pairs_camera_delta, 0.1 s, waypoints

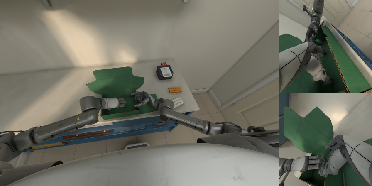R -40 47 688, -97 25 -6, -23 -75 62, 52, tips 11 4 134, 18 98 136, 7 47 79, -11 44 70. L -169 99 724, -4 24 97, -97 23 -10, 90, tips 10 2 134, 25 -104 136, 7 -105 136, -11 -105 131. Base. Head -8 56. Camera 1478, 0 -56 -83

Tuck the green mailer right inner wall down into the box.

R: position x=+1 y=+1 z=+0 rotation rx=-0.3 ry=+0.0 rz=+0.0 grip=+2 thumb thumb_x=+0 thumb_y=-2 thumb_z=+0 index index_x=-2 index_y=+0 index_z=+0 middle middle_x=+0 middle_y=+0 middle_z=+0 ring ring_x=+0 ring_y=+0 ring_z=-1 | L: position x=+0 y=+6 z=+9 rotation rx=+0.1 ry=+0.0 rz=+0.0 thumb thumb_x=+0 thumb_y=+0 thumb_z=+0 index index_x=+0 index_y=+0 index_z=+0 middle middle_x=+0 middle_y=+0 middle_z=+0 ring ring_x=+0 ring_y=+0 ring_z=+0 | base forward=+0 left=+0 turn_left=+0.0 | head pan=+0.0 tilt=-0.2
